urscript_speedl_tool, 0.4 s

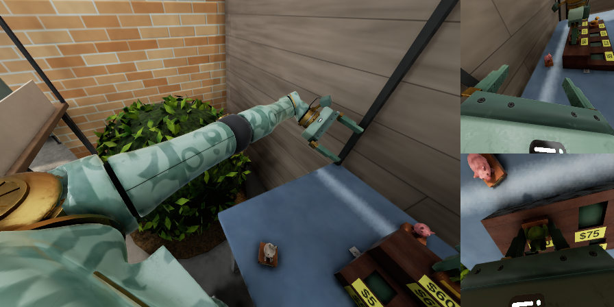R 461 398 49, -1 100 0, 42 0 -91, 46. L 360 303 369, 74 31 -59, -66 47 -58, 110. Base. Camera 1281, 0 68 73, 100 0 0

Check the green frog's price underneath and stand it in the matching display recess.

speedl(in_tool([-0.001, 0.001, 0.013, 0.00, 0.00, 0.00]), a=5) # right
rq_move(172) # right
speedl(in_tool([0.000, 0.000, 0.000, 0.00, 0.00, 0.00]), a=5) # left
rq_move(0) # left
set_base([0.000, 0.000, 0.000])
